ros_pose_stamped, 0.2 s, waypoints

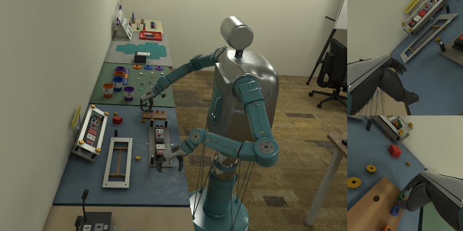R 490 -363 29, 0 0 -100, 100 -1 0, 11, tips 15 28 125, 16 65 125, 7 44 74. L 381 359 122, 0 0 -100, -100 1 0, 73, tips 15 -3 124, 21 -91 126, 4 -91 125. Base. Camera 528 1459 1023, -11 -87 -49, -99 7 9
right_pose: {position: {x: 0.4903, y: -0.3634, z: 0.0290}, orientation: {x: 0.711, y: 0.703, z: 0.000, w: 0.002}}
right_gripper: {position: 0.0114}
right_thumb: {thumb_x: 0.0153, thumb_y: 0.0279, thumb_z: 0.1245}
right_index: {index_x: 0.0158, index_y: 0.0647, index_z: 0.1248}
right_middle: {middle_x: 0.0067, middle_y: 0.0440, middle_z: 0.0741}
left_pose: {position: {x: 0.3812, y: 0.3587, z: 0.1221}, orientation: {x: 0.703, y: -0.711, z: 0.001, w: 0.001}}
left_gripper: {position: 0.0728}
left_thumb: {thumb_x: 0.0154, thumb_y: -0.0028, thumb_z: 0.1241}
left_index: {index_x: 0.0211, index_y: -0.0905, index_z: 0.1257}
left_middle: {middle_x: 0.0042, middle_y: -0.0907, middle_z: 0.1253}
base: {forward: 0.0000, left: 0.0000, turn_left: 0.000}

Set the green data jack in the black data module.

right_pose: {position: {x: 0.4904, y: -0.3634, z: 0.0291}, orientation: {x: 0.711, y: 0.703, z: 0.000, w: 0.002}}
right_gripper: {position: 0.0053}
right_thumb: {thumb_x: 0.0153, thumb_y: 0.0328, thumb_z: 0.1245}
right_index: {index_x: 0.0158, index_y: 0.0627, index_z: 0.1258}
right_middle: {middle_x: 0.0066, middle_y: 0.0440, middle_z: 0.0735}
left_pose: {position: {x: 0.3812, y: 0.3587, z: 0.1220}, orientation: {x: 0.703, y: -0.711, z: 0.001, w: 0.001}}
left_thumb: {thumb_x: 0.0155, thumb_y: -0.0025, thumb_z: 0.1241}
left_index: {index_x: 0.0211, index_y: -0.0907, index_z: 0.1257}
left_middle: {middle_x: 0.0042, middle_y: -0.0903, middle_z: 0.1253}
base: {forward: 0.0002, left: -0.0002, turn_left: 0.000}
